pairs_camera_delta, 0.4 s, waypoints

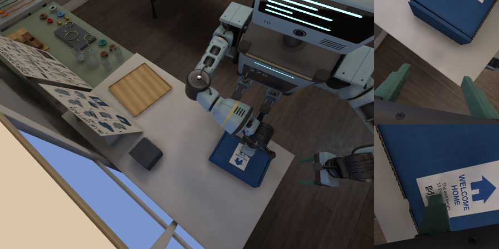R 277 118 848, 1 39 92, -53 78 -32, 0. L 471 191 723, -27 32 91, 24 -89 39, 80. Base. Camera 915, -1 -40 -92

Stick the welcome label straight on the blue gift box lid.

R: position x=-1 y=-4 z=-11 rotation rx=+0.2 ry=+0.0 rz=+0.0 | L: position x=+0 y=+1 z=+0 | base forward=+0 left=+0 turn_left=+0.0
